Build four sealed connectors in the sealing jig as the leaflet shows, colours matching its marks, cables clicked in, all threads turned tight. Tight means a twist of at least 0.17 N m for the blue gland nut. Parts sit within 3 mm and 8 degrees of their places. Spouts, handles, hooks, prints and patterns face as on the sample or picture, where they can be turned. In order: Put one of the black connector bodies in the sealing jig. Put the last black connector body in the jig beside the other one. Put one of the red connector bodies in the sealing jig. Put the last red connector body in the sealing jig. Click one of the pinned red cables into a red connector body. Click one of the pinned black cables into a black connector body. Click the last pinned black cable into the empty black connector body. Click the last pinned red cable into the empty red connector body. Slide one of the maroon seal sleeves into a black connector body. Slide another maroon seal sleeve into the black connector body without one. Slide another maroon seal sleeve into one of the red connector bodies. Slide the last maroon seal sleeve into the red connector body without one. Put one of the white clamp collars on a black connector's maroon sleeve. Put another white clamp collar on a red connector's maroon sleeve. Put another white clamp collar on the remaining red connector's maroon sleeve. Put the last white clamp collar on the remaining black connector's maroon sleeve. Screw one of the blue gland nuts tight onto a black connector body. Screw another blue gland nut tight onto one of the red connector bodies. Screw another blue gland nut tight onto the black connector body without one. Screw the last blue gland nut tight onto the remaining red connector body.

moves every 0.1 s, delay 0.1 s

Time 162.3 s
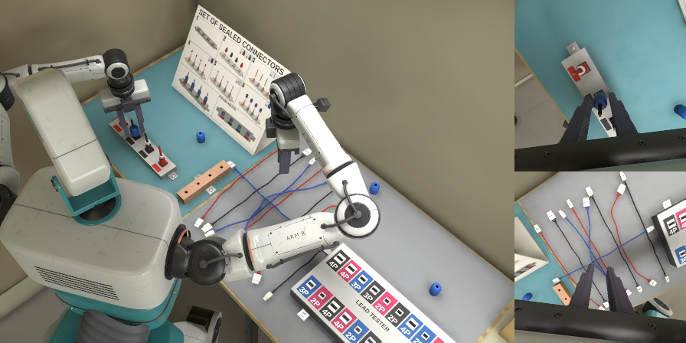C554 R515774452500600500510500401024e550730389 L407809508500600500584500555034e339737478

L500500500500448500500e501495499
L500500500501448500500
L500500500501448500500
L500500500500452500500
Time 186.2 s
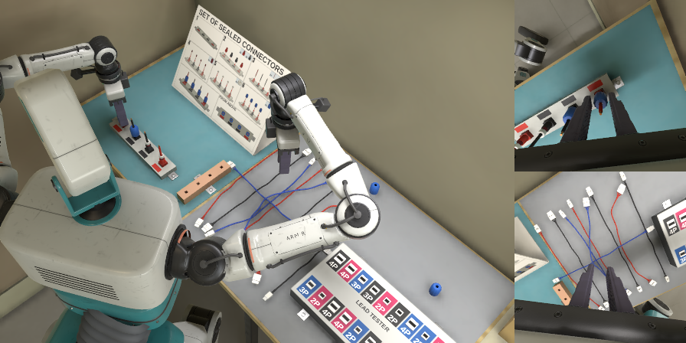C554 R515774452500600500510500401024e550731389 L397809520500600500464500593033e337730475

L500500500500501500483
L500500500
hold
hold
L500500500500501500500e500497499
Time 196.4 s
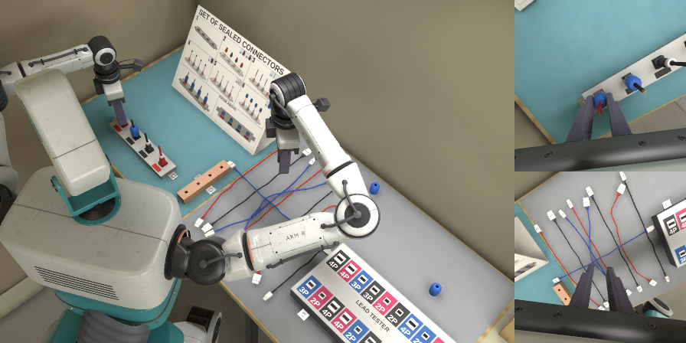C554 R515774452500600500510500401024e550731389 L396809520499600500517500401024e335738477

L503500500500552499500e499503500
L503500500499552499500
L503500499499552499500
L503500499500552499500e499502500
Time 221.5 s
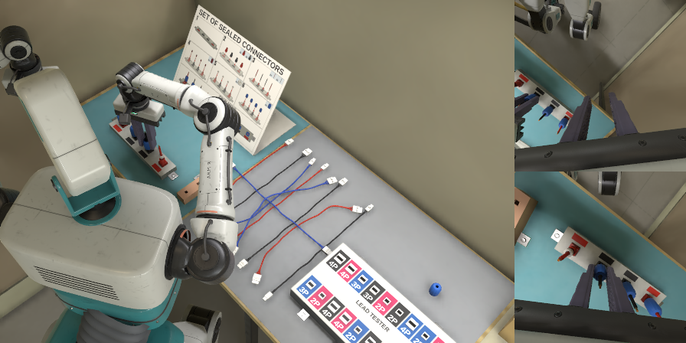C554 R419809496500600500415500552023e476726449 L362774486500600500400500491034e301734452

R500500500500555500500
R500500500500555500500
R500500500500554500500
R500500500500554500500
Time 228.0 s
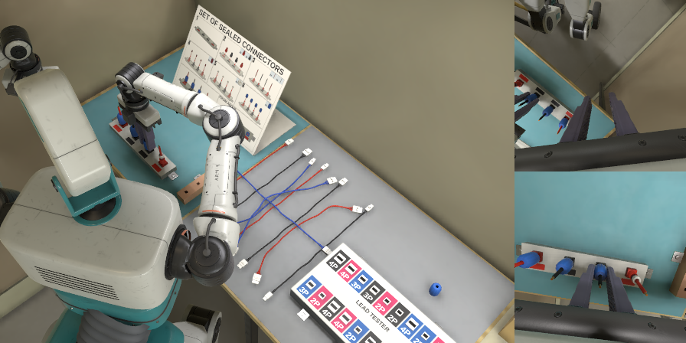C554 R419809496500600500555500416023e480736451 L362774486500600500400500491034e301734452

R500500500500554500500
R500500500500555500500
R500500500500555500500
R500500500500554501500e499491498
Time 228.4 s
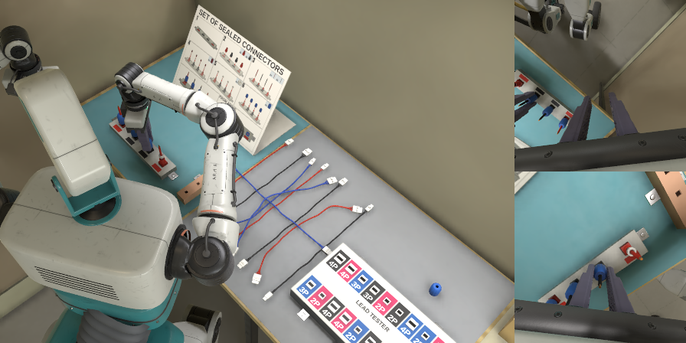C554 R419809496500600500465500406023e479734451 L362774486500600500400500491034e301734452

R500500500500554500500
R500500500500554500500
R500500500500554500500
R500500500500555500500
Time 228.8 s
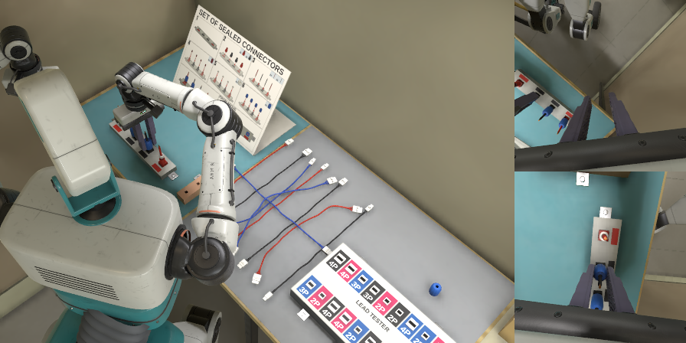C554 R419809496500600500412500452023e478731450 L362774486500600500400500491034e301734452

R500500500500555500500
R500500500500554500500
R500500500500554500500
R500500500500554500500e493489497
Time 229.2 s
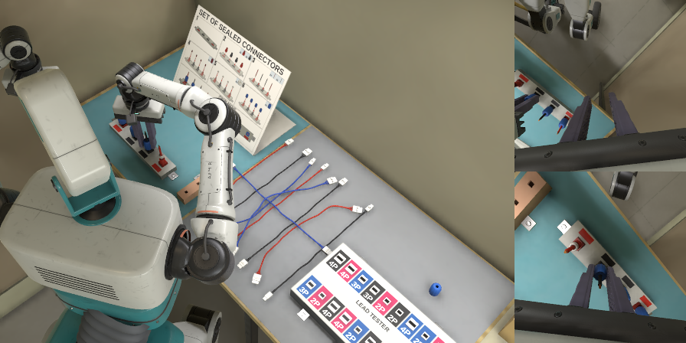C554 R419809496500600500405500532023e477728449 L362774486500600500400500491034e301734452

R500500500500554500500
R500500500500555500500
R500500500500555500500
R500500500500554499500
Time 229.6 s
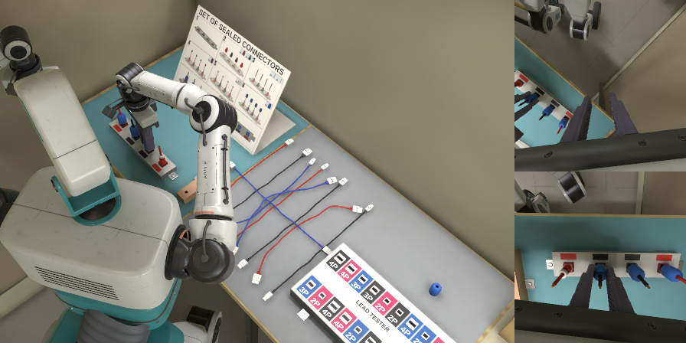C554 R419809496499600500470500595023e474723447 L362774486500600500400500491034e301734452

R500500500500554499500
R500500500500551500500
R500500500500532500500
R500500500500512500500
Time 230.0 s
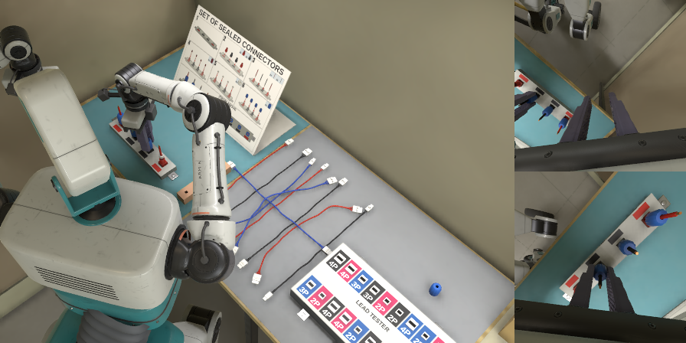C554 R419809496500600500535500594023e471720446 L362774486500600500400500491034e301734452

hold
hold
R500500500500501500510
hold
hold
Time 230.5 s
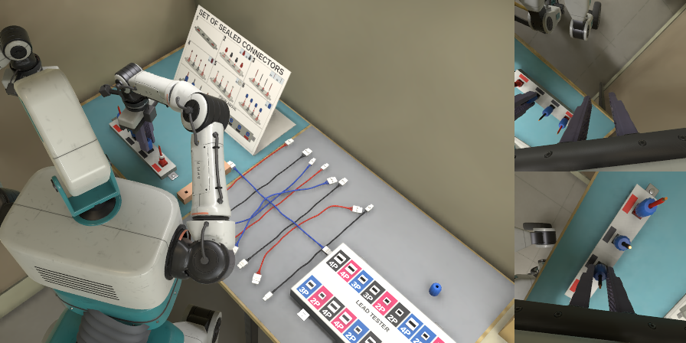C554 R419809496500600500537500593023e471720446 L362774486500600500400500491034e301734452

hold
R500500500500497500500
R500500500500479500500
R500500500500459500500
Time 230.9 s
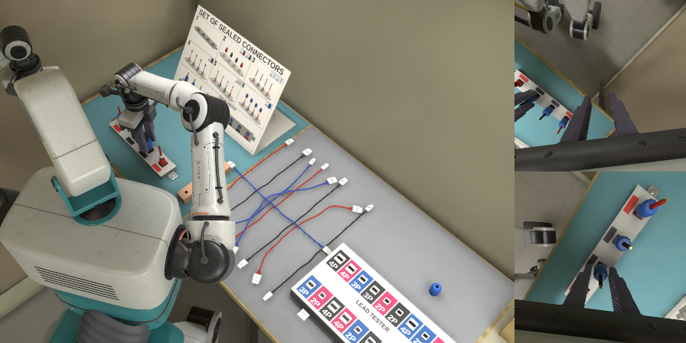C554 R419809496500600500525500597033e472721446 L362774486500600500400500491034e301734452

R500500500500450500500
R500500500500449500500
R500500500500449500500
R501500500500449500500
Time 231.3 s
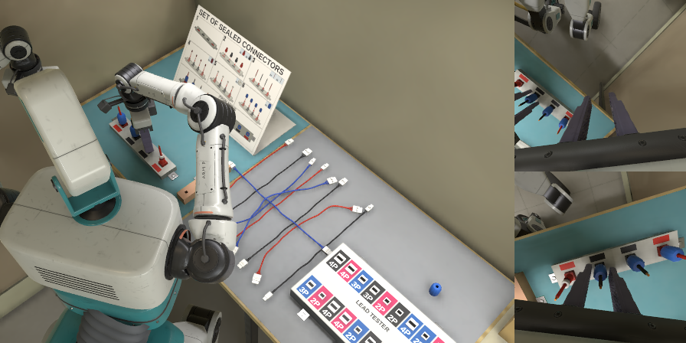C554 R419809496500600500450500587033e475725448 L362774486500600500400500491034e301734452

R500500500500448500500
R500500500500452500500
R500500501500471500500
R500500500500490500500
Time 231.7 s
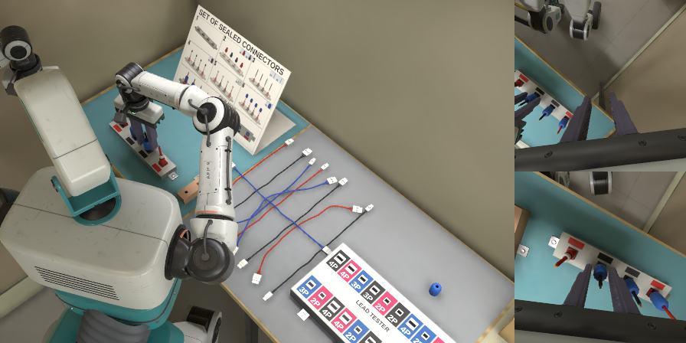C554 R419809496500600500408500539033e477728449 L362774486500600500400500491034e301734452

hold
hold
R500500501500500500479
hold
hold
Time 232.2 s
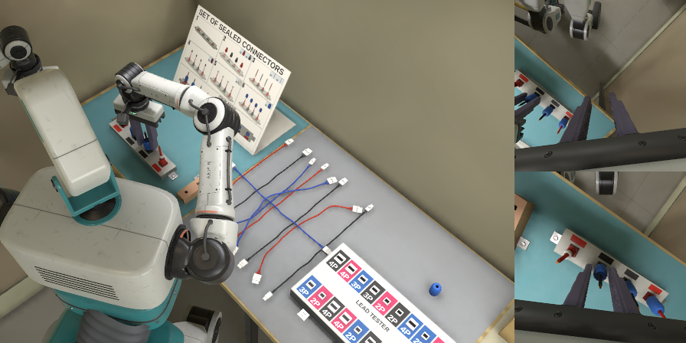C554 R419809496500600500407500538024e477728449 L362774486500600500400500491034e301734452

hold
R500500499500503500500
R500500499500517500500
R500500499500532500500e496491497
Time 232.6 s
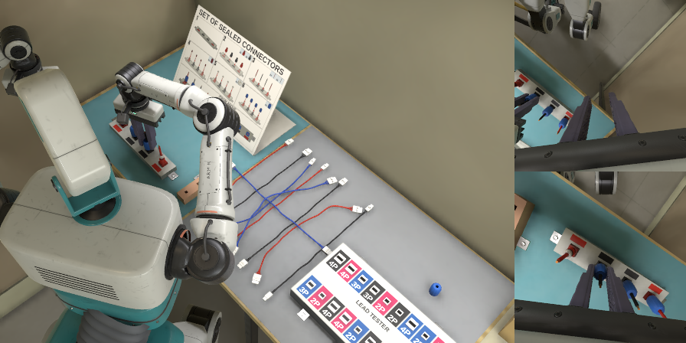C554 R419809496500600500412500547023e476728449 L362774486500600500400500491034e301734452

R500500500500539500500
R500500500500539500500
R500500500500530500500
R500500500500521500500
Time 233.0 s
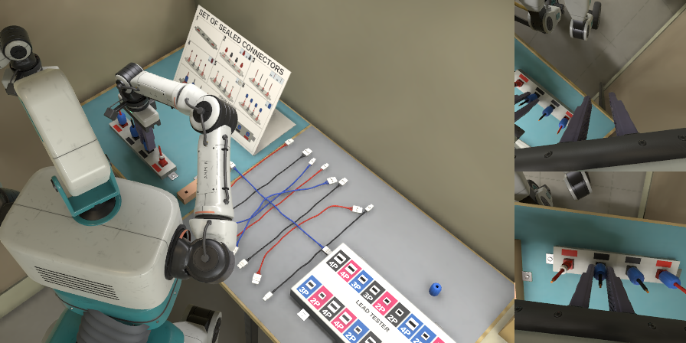C554 R419809496500600500443500582023e475724448 L362774486500600500400500491034e301734452

R500500500500517500500
R500500500500515500500
R500500500500515500500
R500500500500515500500
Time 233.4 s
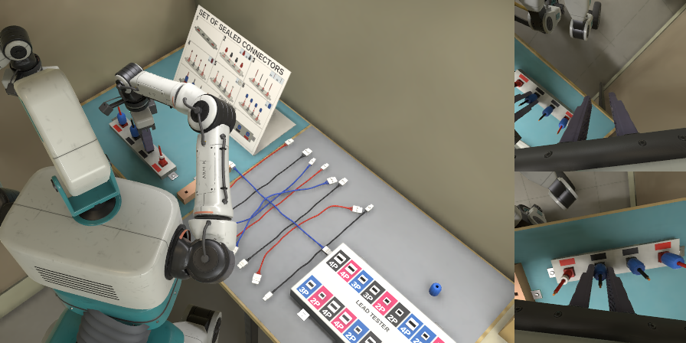C554 R419809496500600500462500592023e474723447 L362774486500600500400500491034e301734452

R500500500500513500500
R500500500500510500500
R500500500500509500500
R500500500500509500500
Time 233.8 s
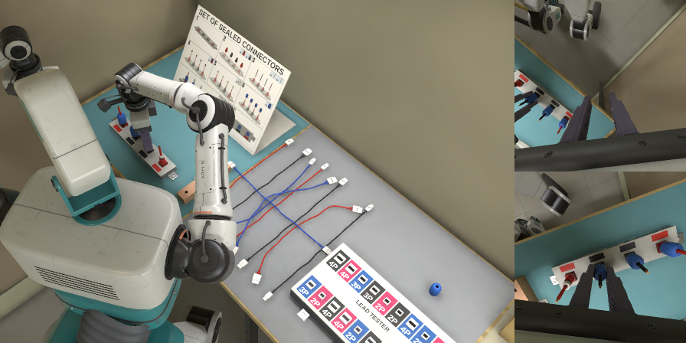C554 R419809496500600500475500597023e474723447 L362774486500600500400500491034e301734452

R500500500500509500500
R500500500500508500500
R500500500500506500500
hold
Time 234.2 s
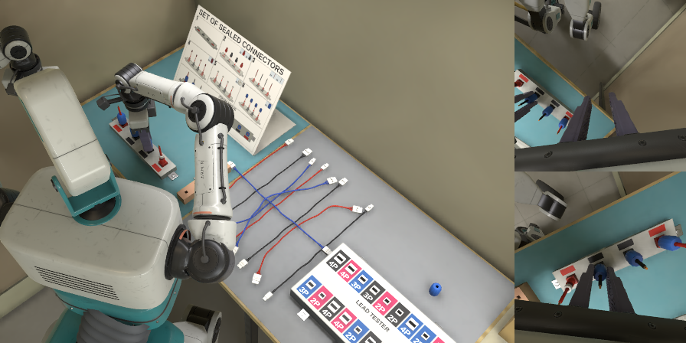C554 R419809496500600501484500599024e473722447 L362774486500600500400500491034e301734452

hold
R500500500499502500518
hold
hold
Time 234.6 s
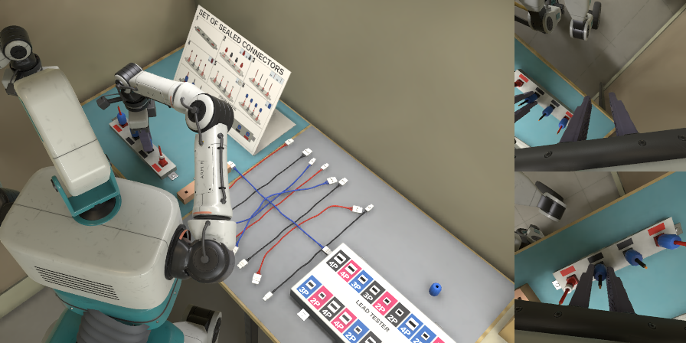C554 R419809496500600500484500599024e473723447 L362774486500600500400500491034e301734452

hold
hold
hold
R500492500500497500500
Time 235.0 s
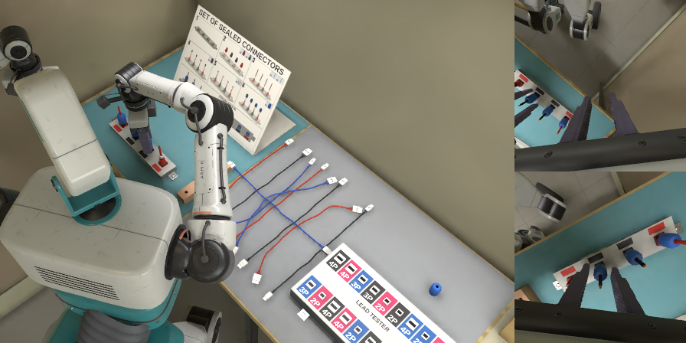C554 R419809496500600500486500599042e473723447 L362774486500600500400500491034e301734452

R500476500500491500500
R502464500501486500500
R504460499500484500500
R513466495500484500500
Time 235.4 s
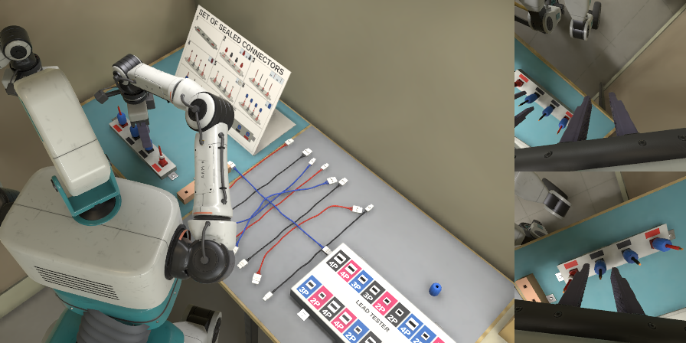C554 R420798495500600500471500596042e475718445 L362774486500600500400500491034e301734452

R529477489500484500500
R542486484500484500500
R548491482499483500500
R550494481499483500500
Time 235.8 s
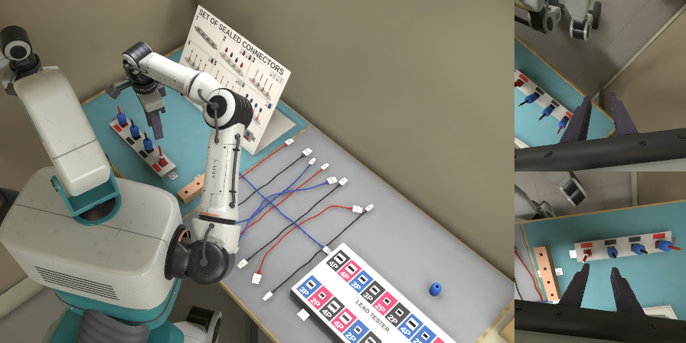C554 R433788490500600501448499586042e492711440 L362774486500600500400500491034e301734452

R551496480499482500500
R551496479500481499500 L500500500500499500500
R551497479500481499500e543500474
R551498479499481499500e541503472 L500500500500500500500
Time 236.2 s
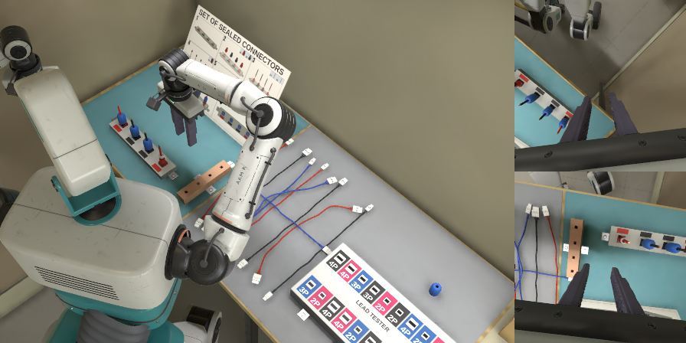C554 R459786481500600501424499565042e514711429 L362774486500600500400500491034e301734452

R550498479499480500500e540507471
R550499478499479500500
R550500477499478499500
R550500477500478499500
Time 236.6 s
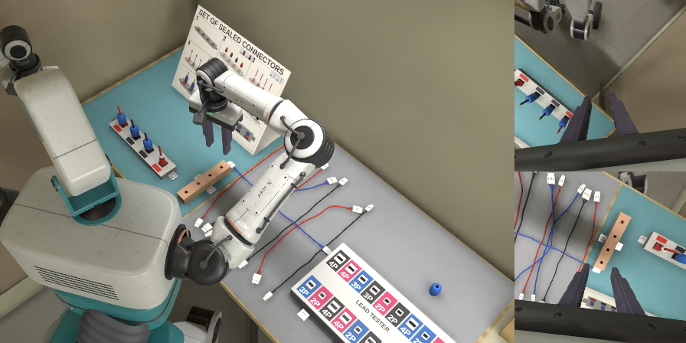C554 R479786473499600500409499541042e532716415 L362774486500600500400500491034e301734452

R550499477500477499500
R549500476499477499500
R548500476499477499500e522517462
R548501475500476499500e519518461
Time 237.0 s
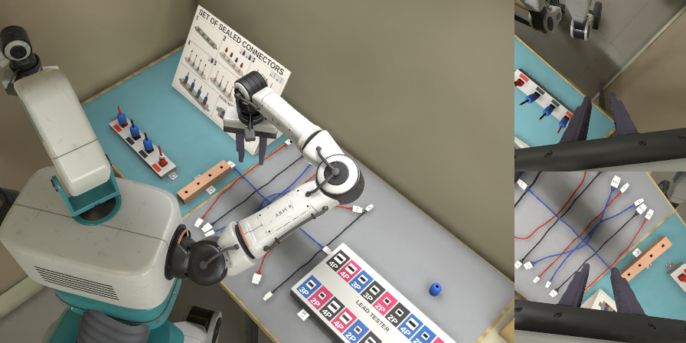C554 R501786463499600500400499508042e545724398 L362774486500600500400500491034e301734452

R548501474500476499500e517521461
R548502474499476499500e514523462
R548502473499476499500e510523465
R547502472499477499500
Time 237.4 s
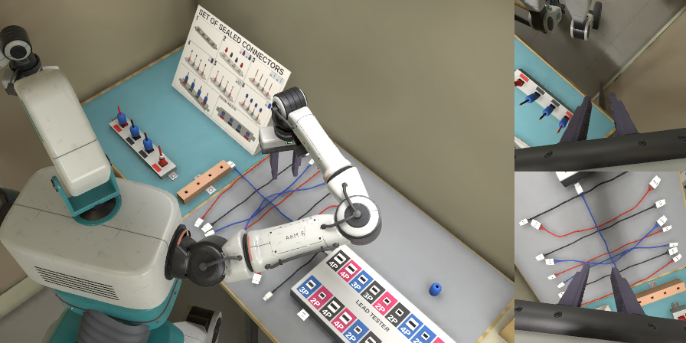C554 R522787451500600501404500471042e552734381 L362774486500600500400500491034e301734452

R547502472500477500500
R547503471500477500500
R546503470499477499500
R546503470499478498500
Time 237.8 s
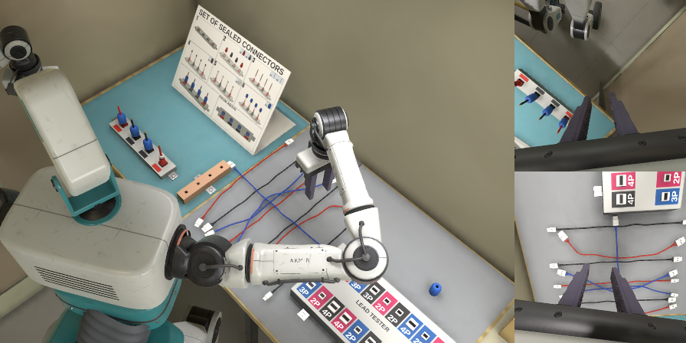C554 R543788439499600501420499440042e553746366 L362774486500600500400500491034e301734452

R545504470499479499500
R545505469499479499500
R545506468500479499500
R545506468500480499500
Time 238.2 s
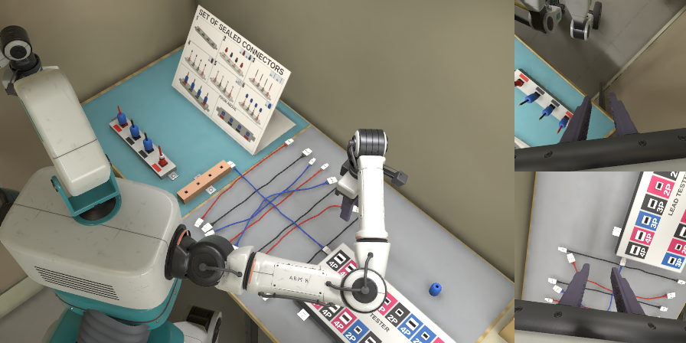C554 R563790425499600500443500418042e552754356 L362774486500600500400500491034e301734452

R544506468499481499500
R544507468499482499500
R544508468500482499500
R543509467500483498500
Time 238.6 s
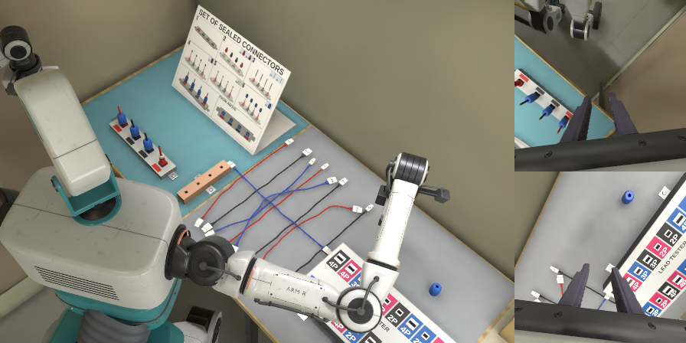C554 R584794409498600501472500404042e550758351 L362774486500600500400500491034e301734452

R543511467499483498500
R543514468499483499500
R542518469500484499500
R535520474500485498500
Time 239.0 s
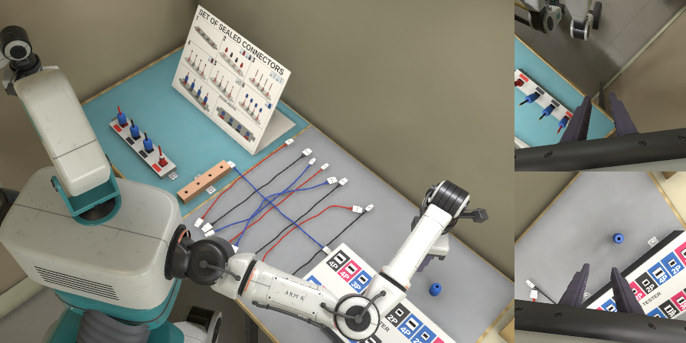C554 R603800395498600501497501400042e549758349 L362774486500600500400500491034e301734452

R524522483499485498500
R514518491499488498500
R507509498500494499500
hold
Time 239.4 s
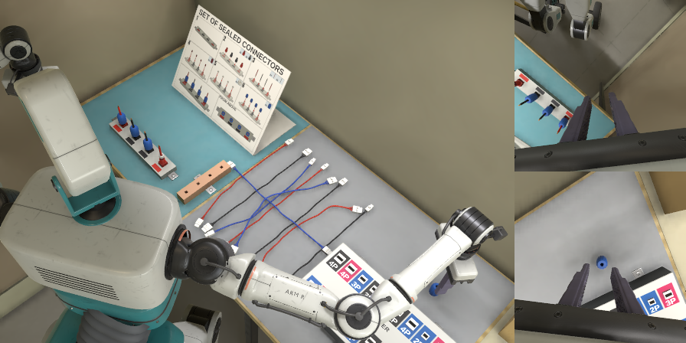C554 R609807390499600500513500401042e549758349 L362774486500600500400500491034e301734452

R501499501
hold
R500505500
R501515500
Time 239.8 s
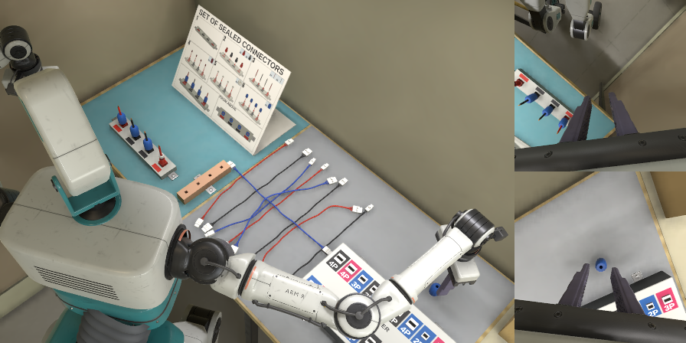C554 R610808390500600500514500401042e549758349 L362774486500600500400500491034e301734452

R502521499
R501522499
R500516500500500499500
R500507500
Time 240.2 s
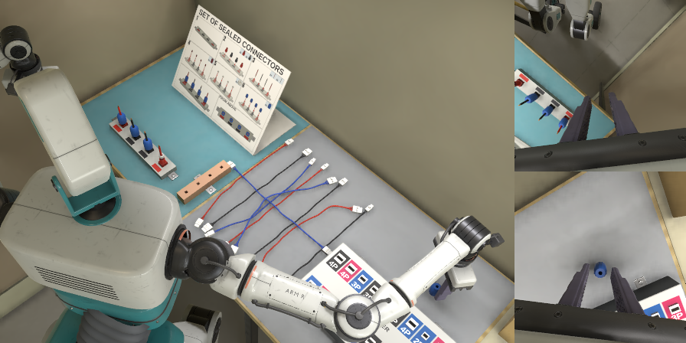C554 R610816390500600500513500401042e549758347 L362774486500600500400500491034e301734452

R500501500500500500500
hold
hold
R500500500500500500475
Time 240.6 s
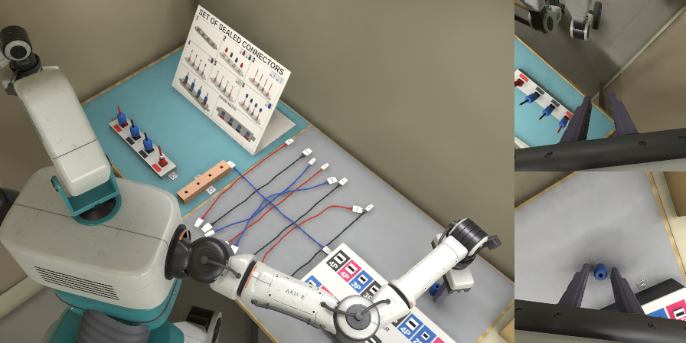C554 R610817390500600500513500401042e549758347 L362774486500600500400500491034e301734452

hold
hold
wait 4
R500500500500500500492
R499492501500497500500
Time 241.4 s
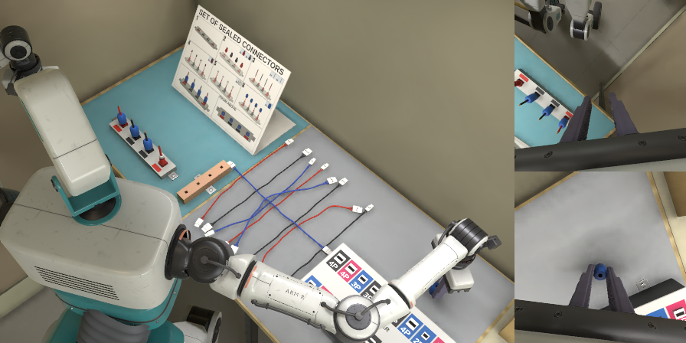C554 R610817390500600500513500401024e549758347 L362774486500600500400500491034e301734452

R498478503500492500500
R492467510500489500500
R484462519500488500500
R478464527499488500500
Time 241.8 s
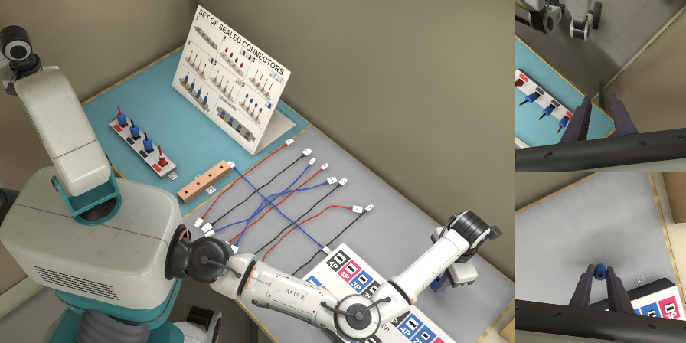C554 R606804394501600500528500404024e549757349 L362774486500600500400500491034e301734452

R473470533499488500500
R470476536500488501500
R469480537500487501500
R467482537500486501500
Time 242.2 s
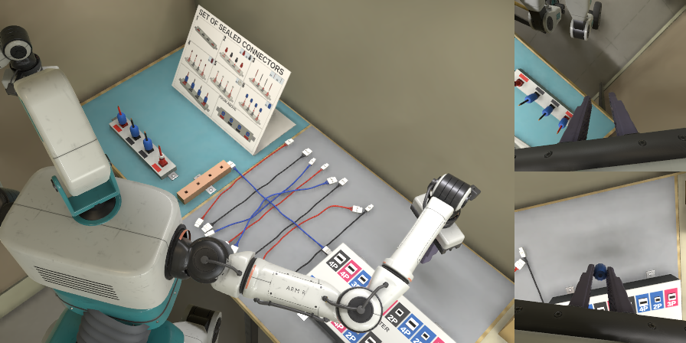C554 R594793409501600500546499411024e551754354 L362774486500600500400500491034e301734452

R466485538500486501500
R466487538500486501500
R465489538501485501500
R464490537501484501500
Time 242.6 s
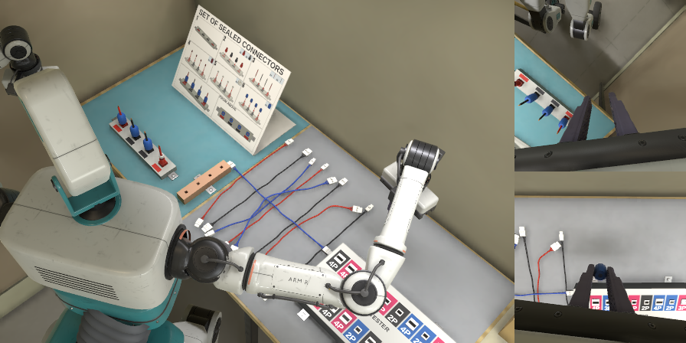C554 R580787424501600499562499422024e553750362 L362774486500600500400500491034e301734452

R463491536500484501500
R462492536500483500500e501486523
R461493535501483500500e501485524
R460493533501483501500e500486525
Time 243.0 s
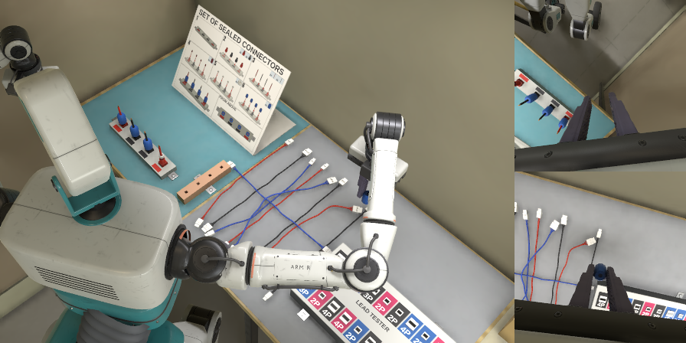C554 R563783439501600499580499440024e554744372 L362774486500600500400500491034e301734452

R458495532500482501500e499487527
R458495531500482501500e497485529
R457496530501482501500
R456497528501482500500
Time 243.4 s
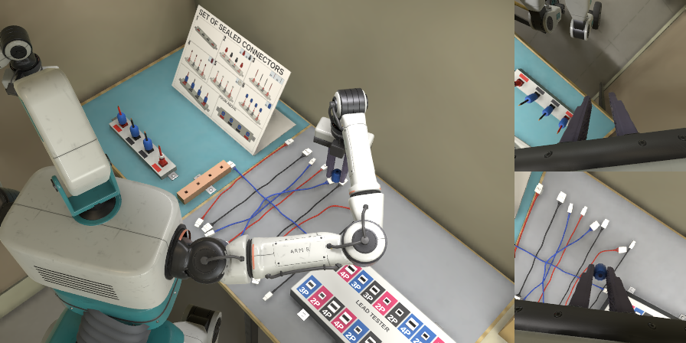C554 R544781453500600499593499464024e552738384 L362774486500600500400500491034e301734452

R454498527500482500500
R453498525500482501500
R453499523500482501500
R452500521500483501500e488489530
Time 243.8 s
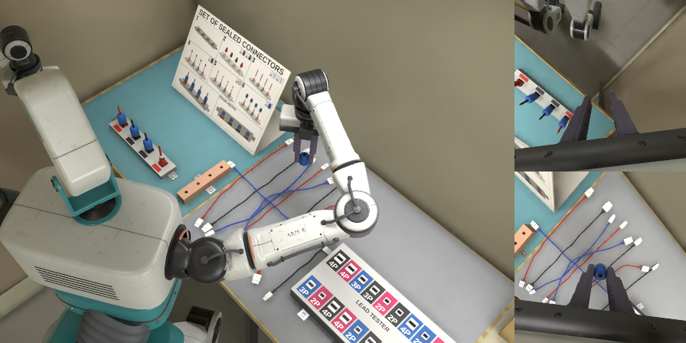C554 R521780465500600499600500494024e548734399 L362774486500600500400500491034e301734452

R451500520501483500500e486488529
R450500518501483500500e484490530
R450501516500483501500e482493531
R450502515500484501500e480494531
